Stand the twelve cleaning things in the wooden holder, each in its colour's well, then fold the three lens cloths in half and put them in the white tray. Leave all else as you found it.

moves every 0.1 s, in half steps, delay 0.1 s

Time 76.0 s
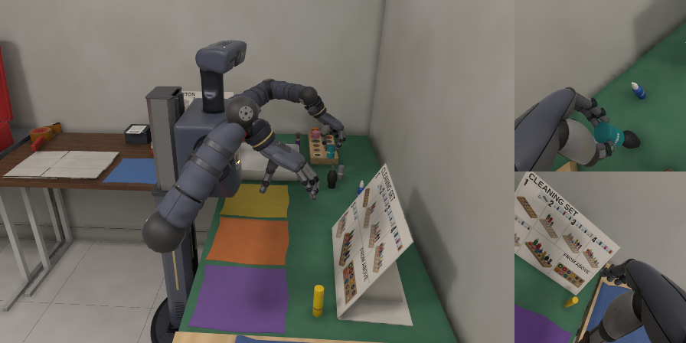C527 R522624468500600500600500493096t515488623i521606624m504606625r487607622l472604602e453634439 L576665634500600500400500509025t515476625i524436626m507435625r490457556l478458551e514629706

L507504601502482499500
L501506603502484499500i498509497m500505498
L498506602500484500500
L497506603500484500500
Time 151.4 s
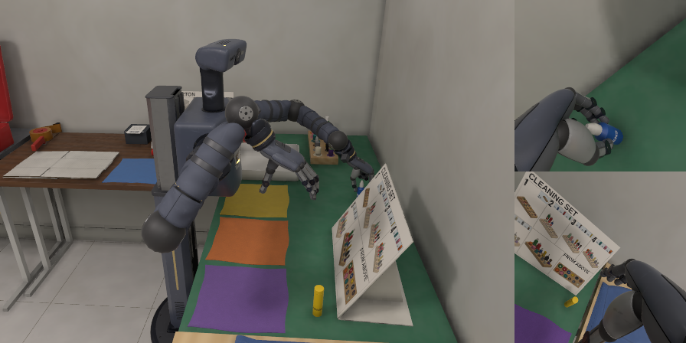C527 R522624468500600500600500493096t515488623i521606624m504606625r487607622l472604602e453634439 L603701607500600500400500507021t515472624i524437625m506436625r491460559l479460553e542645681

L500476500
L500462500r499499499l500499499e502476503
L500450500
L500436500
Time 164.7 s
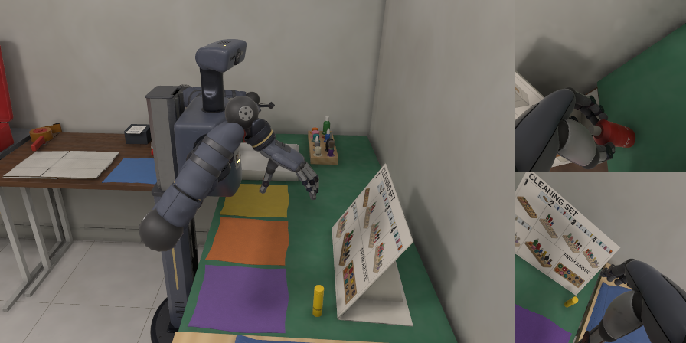C527 R522624468500600500600500493096t515488623i521606624m504606625r487607622l472604602e452633440 L487693743486599497519500402032t515478624i524431625m506431625r490460564l479460558e421632695

Lm500506498r500500497l501500498
Lr500500497l500500498
L500498500t501489498m500506498r500500497l500500498
L500490500t501488498l500500498
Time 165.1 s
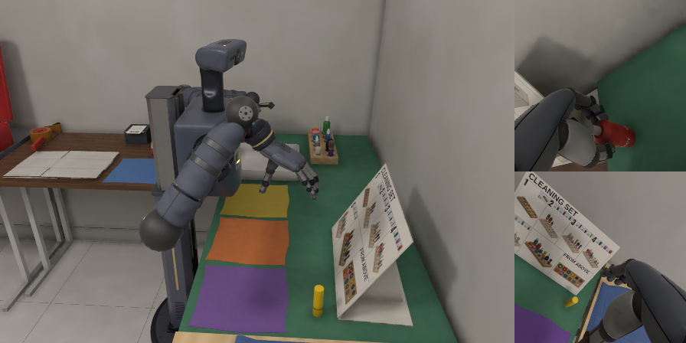C527 R522624468500600500600500493096t515488623i521606624m504606625r487607622l472604602e452633440 L487693743486599497519500402032t515478624i524431626m506431625r490460561l479460555e421632695

L500478500r500499497l500499498
L500464500l500499498
L502450499e498498497
L507438500
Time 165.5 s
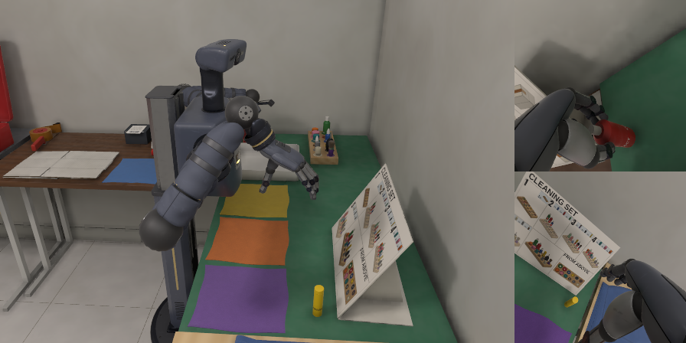C527 R522624468500600500600500493096t515488623i521606624m504606625r487607622l472604602e452633440 L487690743486599497519500402032t516478625i524431626m506431625r491460558l479460553e421631695

L517434501r499499499l500499499
L533444502500512500500
L548458504500524500500
L561472505500530500500i498506498r500498499
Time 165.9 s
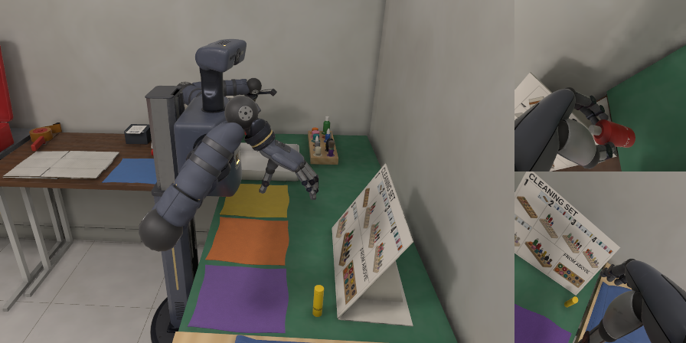C527 R522624468500600500600500493096t515488623i521606624m504606625r487607622l472604602e452633440 L489677743486599498518500402032t516478625i524431626m506431625r490459557l478459552e423629696

L571480506500532500500
L577486504500534500500e540504528
Re506504501 L578488506500534500500
L579488507500534500500
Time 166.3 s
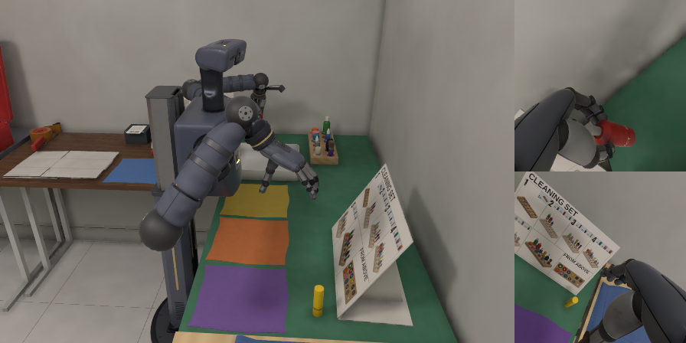C527 R522624468500600500600500493096t515488623i521606624m504606625r487607622l472604602e452633440 L503671745486599501495500400032t516478625i523431625m506431625r490457556l478458551e431629702

L578488506500534500500
L579488503502534499500
L580490504501534497500
L578490506499534498500
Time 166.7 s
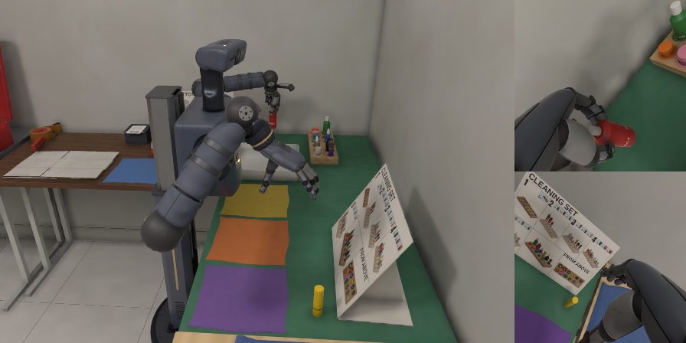C527 R522624468500600500600500493096t515488623i521606624m504606625r487607622l472604602e452634439 L522669746486599504467500406032t516478625i523431625m506431625r490457556l478458551e441629707

L578492506500534500500e548506518
L575492505502534499500e550512517
L573494504502534499500e548506514
L570494504502534499500e544502512
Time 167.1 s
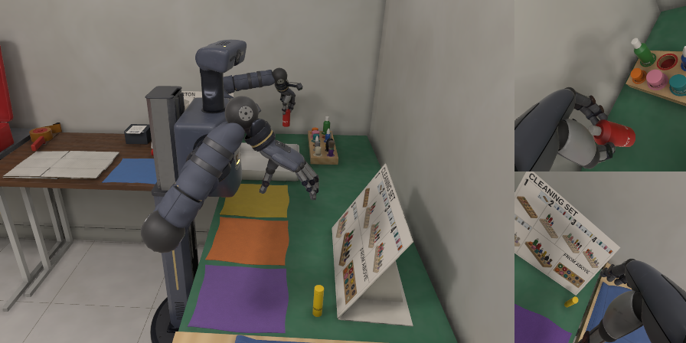C527 R522624468500600500600500493096t515488623i521606624m504606625r487607622l472604602e453634439 L539667748488599507444499417032t516478625i523431625m506431625r490457556l478458551e452630712

L569496502499534498500
L569496502499534498500
L569498502502534499500
L567500503502534499500
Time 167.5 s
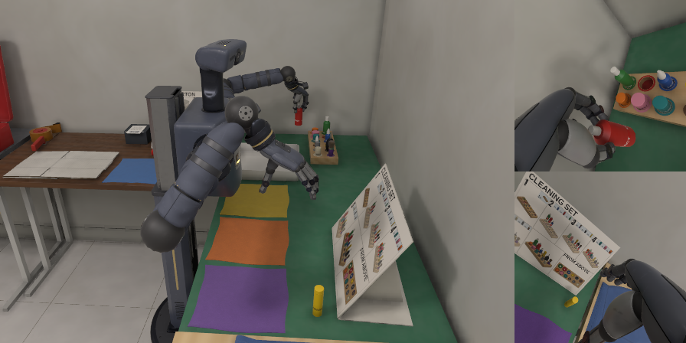C527 R522624468500600500600500493096t515488623i521606624m504606625r487607622l472604602e453634439 L554666749491599510425499434032t516478625i523431625m506431625r490457556l478458551e462630714

L568500505500534500500
L568498505500534500500
L569500502502534499500
L569500502501534497500
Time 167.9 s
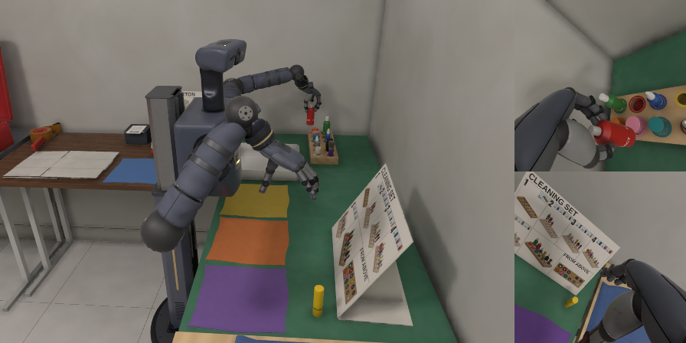C527 R522624468500600500600500493096t515488623i521606624m504606625r487607622l472604602e453634439 L569666750493599512411499455032t516478625i523431625m506431625r490457556l478458551e474631715

L567500503499534498500
L560504503500532500500
L553512503502530499500
L540530502502522499500
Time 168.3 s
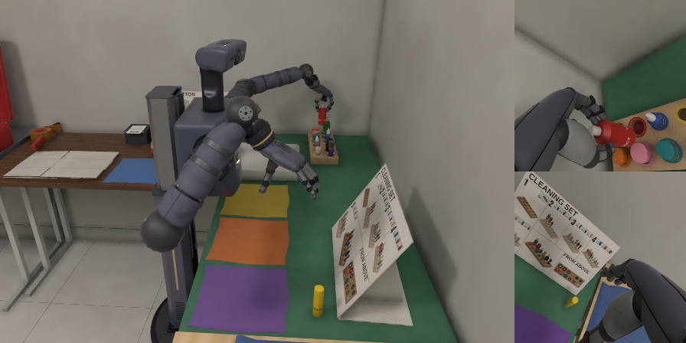C527 R522624468500600500600500493096t515488623i521606624m504606625r487607622l472604602e453634439 L582667751496599513403500476032t516478625i523431625m506431625r490457556l478458551e488631715

L527548501
L513554501500504500500
L504548499
L500536500
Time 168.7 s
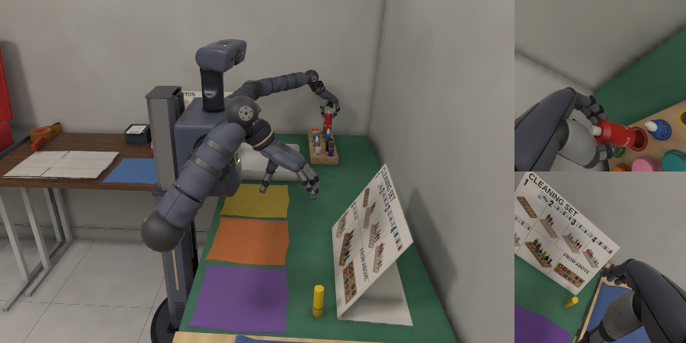C527 R522624468500600500600500493096t515488623i521606624m504606625r487607622l472604602e453634439 L590676751498599513401500489032t516478625i523431625m506431625r490457556l478458551e494633713

L500524500
L498512501
hold
hold
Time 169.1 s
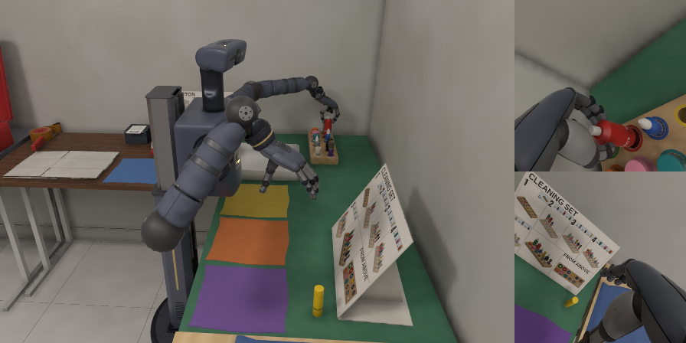C527 R522624468500600500600500493096t515488623i521606624m504606625r487607622l472604602e453634439 L590682752498599513401500489032t516478625i523431625m506431625r490457556l478458551e494633713

hold
hold
L499504498
L498508497
L499512498
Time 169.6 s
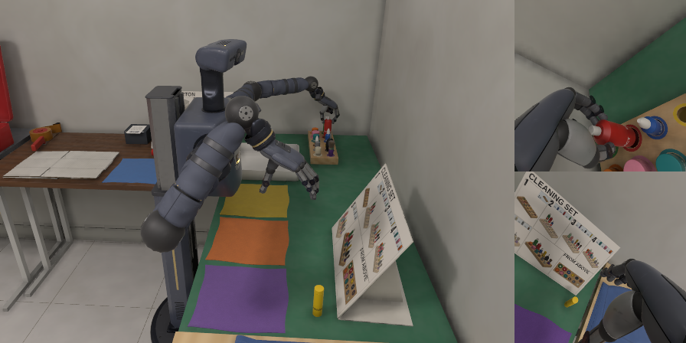C527 R522624468500600500600500493096t515488623i521606624m504606625r487607622l472604602e453634439 L590683751498599513401500489032t516478625i523431625m506431625r490457556l478458551e494633713

L500512500
L500514500
L499514498
L500512500
